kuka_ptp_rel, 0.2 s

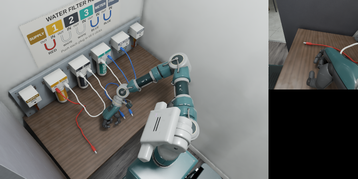R joints 97 52 -127 112 -46 34 141, 376 -62 822, -40 14 -91, 31 95 1, 14, tips 17 26 106, 17 67 107, 6 43 74, -10 40 67, -21 39 60. Torso joints 641. Base. Camera 29 258 1916, 34 -45 -83, -71 -70 9

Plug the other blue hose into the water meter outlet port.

PTP_REL {A1 -0.89, A2 5.92, A3 1.45, A4 -3.44, A5 2.39, A6 6.75, A7 -6.41}
GRIP(14.2)
